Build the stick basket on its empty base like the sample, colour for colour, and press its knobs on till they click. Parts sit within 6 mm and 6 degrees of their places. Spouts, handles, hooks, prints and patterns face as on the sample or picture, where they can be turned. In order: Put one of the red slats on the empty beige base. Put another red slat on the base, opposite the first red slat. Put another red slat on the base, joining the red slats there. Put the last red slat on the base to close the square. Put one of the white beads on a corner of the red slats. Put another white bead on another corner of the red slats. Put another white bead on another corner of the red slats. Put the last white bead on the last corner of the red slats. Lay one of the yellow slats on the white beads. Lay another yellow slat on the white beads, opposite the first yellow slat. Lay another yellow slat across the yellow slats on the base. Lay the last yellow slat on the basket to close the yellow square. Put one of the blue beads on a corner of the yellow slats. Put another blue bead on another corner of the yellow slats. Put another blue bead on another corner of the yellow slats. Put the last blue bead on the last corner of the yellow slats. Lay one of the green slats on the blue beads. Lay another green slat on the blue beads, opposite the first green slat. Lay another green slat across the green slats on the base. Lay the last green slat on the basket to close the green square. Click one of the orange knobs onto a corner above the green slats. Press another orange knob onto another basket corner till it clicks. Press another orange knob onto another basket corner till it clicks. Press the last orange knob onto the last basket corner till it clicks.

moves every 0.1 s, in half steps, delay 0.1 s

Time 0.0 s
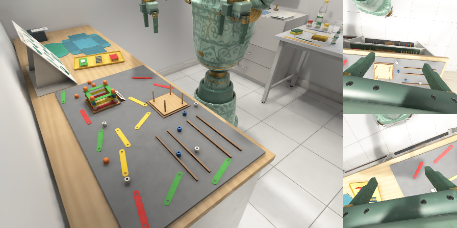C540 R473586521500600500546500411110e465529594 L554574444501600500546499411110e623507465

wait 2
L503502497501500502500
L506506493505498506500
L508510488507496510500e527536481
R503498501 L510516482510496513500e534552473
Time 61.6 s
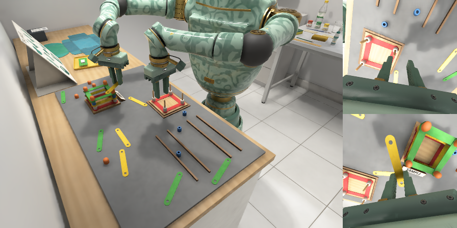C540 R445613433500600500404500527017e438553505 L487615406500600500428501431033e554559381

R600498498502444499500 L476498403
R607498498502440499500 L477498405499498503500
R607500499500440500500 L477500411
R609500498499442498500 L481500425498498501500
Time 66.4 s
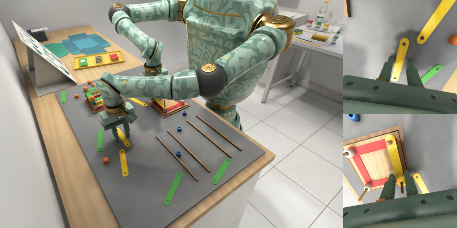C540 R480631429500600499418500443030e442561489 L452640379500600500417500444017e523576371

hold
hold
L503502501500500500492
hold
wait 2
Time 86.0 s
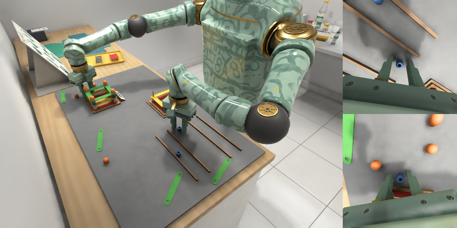C540 R399638450500600500554500584033e460572489 L504639387500600500416501554033e549580331

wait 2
L501500502
hold
R502498499500500500494 L501500502500500500494
hold
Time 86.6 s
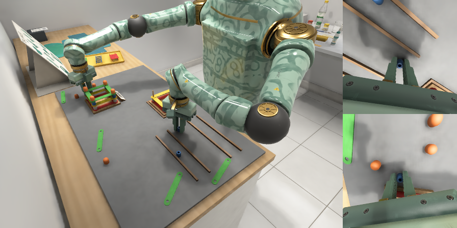C540 R399638450500600500554500584015e460572489 L504639387500600500416501554015e549580331

hold
hold
R501478502 L501482502
R503454501 L500464504
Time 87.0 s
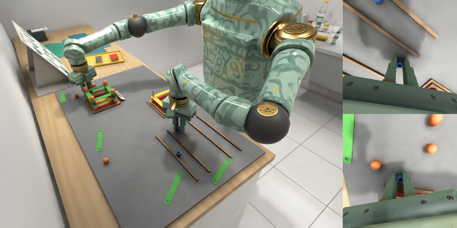C540 R400636450500600500554500584015e459571490 L504638387501600500416501554015e549580331

R506432499 L496450511500496500500
R512422497 L491446519500492500500e477468508
R521418497500490500500 L485446531500488500500
R531424497502478499500 L481452540500488500500
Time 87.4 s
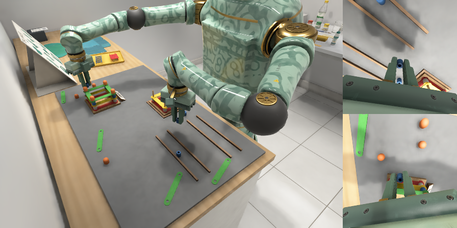C540 R402621449499600500551501586015e458562496 L502627391500600500413500550015e544572332

R549444493501468497500 L478462548500488500500
R568466489499466498500 L475470551501488502500
R580484488499464498500 L474478554501488502500
R585494488499464498500 L473484556501488502500
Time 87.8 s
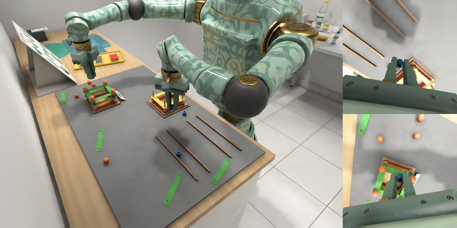C540 R415612447499600500529500596015e458556506 L497620401500600500409500542015e534566340

R585500488499464498500 L474490554500486500500
R580500488499464498500 L474492549500486500500
R568498489499466498500 L478494543501488502500
R550498490501470497500 L483496534501490502500
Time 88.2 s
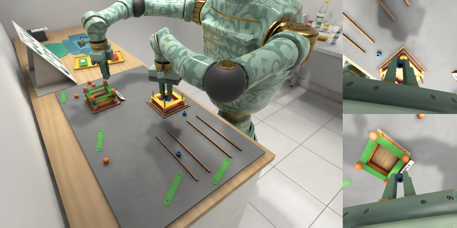C540 R431612445500600500504500600015e458556513 L491619412500600500406500533015e526563349

R528500494501482497500 L491498519
hold
hold
hold
L503508501
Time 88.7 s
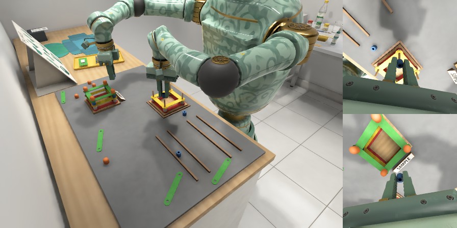C540 R434612444501600500496500600015e458555513 L490619414499600500405499531015e525563351

L502518499
L502526499
L502528499
R503498501 L502538499e501536502
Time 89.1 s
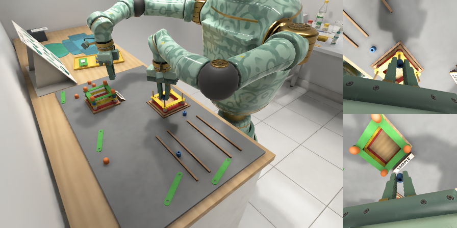C540 R434613444501600500496500600015e458555513 L490623414500600500405500531015e525566351

L500544500e503542501
L500532500
L500512500500500500515
hold
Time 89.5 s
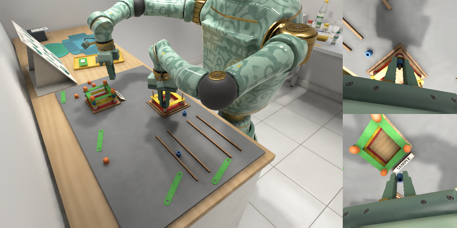C540 R434612444501600500496500600015e458555513 L490630414500600500405500531017e525572351

L503500501
hold
hold
L500500500
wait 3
R520500495498494501500 L502470499
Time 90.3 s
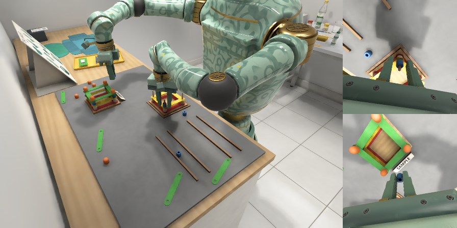C540 R434612445501600500496500600015e458556513 L490630414500600500405500531030e525572351

R537500490498488501500 L503446492
R555498486500484500500 L509446463
R564500482500484500500 L518462428500500500503
R570500479500482500500 L520480405
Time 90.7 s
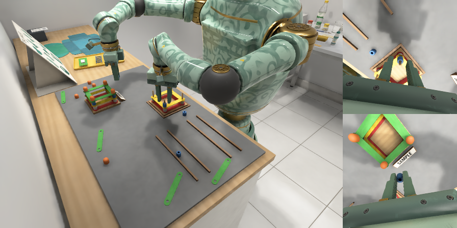C540 R443613442500600500487500599015e458556513 L491622409499600500405500531031e530565344

R570502479500482500500 L522494398
R570502481500482500500 L523502395
R570502481500482500500 L523506395
R569504482500482500500 L523508395
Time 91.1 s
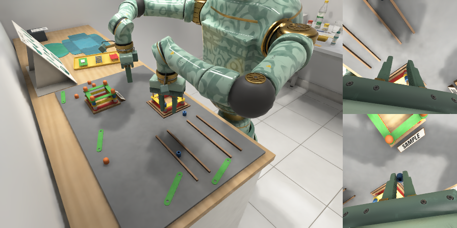C540 R457613438499600500474500597015e458556510 L495620387500600500405500531033e545566331

R569506482499482498500 L521510396
R567510483499482498500 L521514400e573522467
R561512483500484500500 L520520409
R549518487500484500500 L516528429
